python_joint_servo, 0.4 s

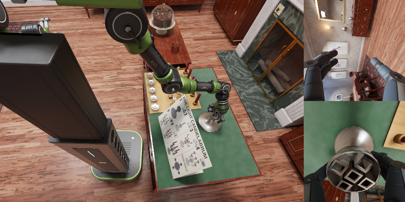R joints 78 22 53 -42 -71 -89, 117 -740 885, 0 0 -100, 92 39 0, 79, tips 0 -52 145, 12 44 146, -12 44 147. L joints 14 -19 140 0 -81 0, 501 324 1233, 95 24 -18, -17 -4 -98, 80, tips 0 49 146, 12 -48 147, -12 -48 147. Torso joints 824. Base. Camera -369 -304 1817, 53 -1 -85, 2 -100 2
right.servo_j([1.368, 0.391, 0.921, -0.726, -1.240, -1.547])
right.gripper.move(0.079)
right.move_thumb(0.000, -0.052, 0.145)
right.move_index(0.012, 0.044, 0.146)
right.move_middle(-0.012, 0.044, 0.147)
left.servo_j([0.244, -0.334, 2.442, -0.005, -1.414, 0.000])
left.gripper.move(0.080)
left.move_thumb(0.000, 0.049, 0.146)
left.move_index(0.012, -0.048, 0.147)
left.move_middle(-0.012, -0.048, 0.147)
torso.move(0.824)
base.move(0.000, 0.000, 0.000)

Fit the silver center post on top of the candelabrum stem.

right.servo_j([1.368, 0.390, 0.918, -0.727, -1.241, -1.547])
right.gripper.move(0.094)
right.move_thumb(0.000, -0.056, 0.145)
right.move_index(0.012, 0.055, 0.147)
right.move_middle(-0.012, 0.055, 0.146)
left.servo_j([0.243, -0.334, 2.443, -0.005, -1.415, 0.001])
left.move_index(0.012, -0.048, 0.146)
left.move_middle(-0.012, -0.048, 0.146)
